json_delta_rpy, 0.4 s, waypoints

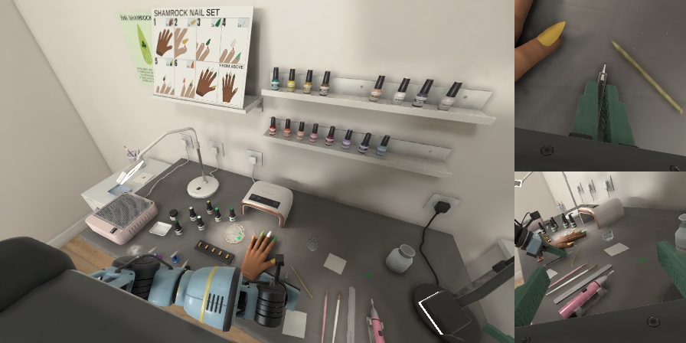R 345 -383 162, 57 82 -7, 82 -57 -9, 110. L 408 37 17, 61 -10 -78, -15 -99 0, 7. Base. Head 19 38. Camera 113 28 692, 75 26 -61, 32 -95 0

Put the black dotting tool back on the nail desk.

{"right": {"position": {"x": 0.0, "y": 0.0, "z": -0.1}}, "left": {"position": {"x": -0.1, "y": 0.0, "z": -0.2}, "rotation": {"roll": 0.0, "pitch": 0.1, "yaw": 0.0}, "grip": 0.15}, "base": {"forward": 0.0, "left": 0.2, "turn_left": 0.0}, "head": {"pan": -0.1, "tilt": 0.1}}
